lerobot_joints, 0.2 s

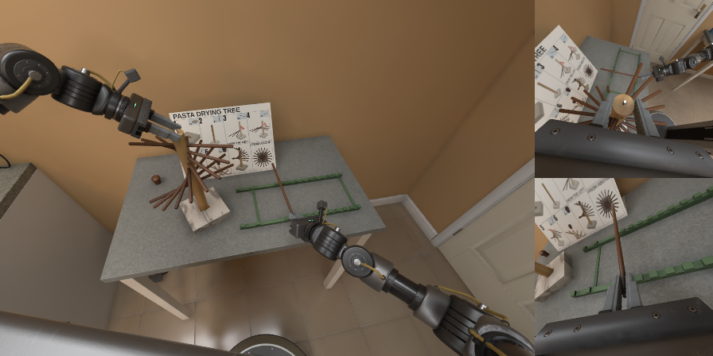R joints 27 23 -65 95 1 -39 -120, 559 -25 69, 69 47 -55, 39 -88 -26, 9. L joints 82 63 -67 94 -64 27 -119, 574 324 391, 27 -71 -65, -93 -35 0, 35. Torso joints 912. Base. Head 8 48. Camera 128 11 746, 66 9 -74, 14 -99 0
{"right_j1.pos": 27.0, "right_j2.pos": 22.7, "right_j3.pos": -64.8, "right_j4.pos": 95.2, "right_j5.pos": 1.1, "right_j6.pos": -39.5, "right_j7.pos": -119.5, "right_grip.pos": 8, "left_j1.pos": 81.7, "left_j2.pos": 63.2, "left_j3.pos": -66.7, "left_j4.pos": 94.2, "left_j5.pos": -64.4, "left_j6.pos": 26.6, "left_j7.pos": -119.1, "left_grip.pos": 32, "t1.pos": 912.3, "forward.pos": 0.0, "left.pos": 0.0, "turn_left.pos": 0.0, "pan.pos": 7.9, "tilt.pos": 48.1}

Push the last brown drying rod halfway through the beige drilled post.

{"right_j1.pos": 32.0, "right_j2.pos": 25.2, "right_j3.pos": -64.4, "right_j4.pos": 96.6, "right_j5.pos": -7.3, "right_j6.pos": -35.4, "right_j7.pos": -118.8, "right_grip.pos": 0, "left_j1.pos": 81.8, "left_j2.pos": 63.3, "left_j3.pos": -66.7, "left_j4.pos": 94.3, "left_j5.pos": -64.3, "left_j6.pos": 26.6, "left_j7.pos": -119.1, "left_grip.pos": 0, "t1.pos": 912.4, "forward.pos": -0.2, "left.pos": 0.0, "turn_left.pos": 0.0, "pan.pos": 7.9, "tilt.pos": 48.1}
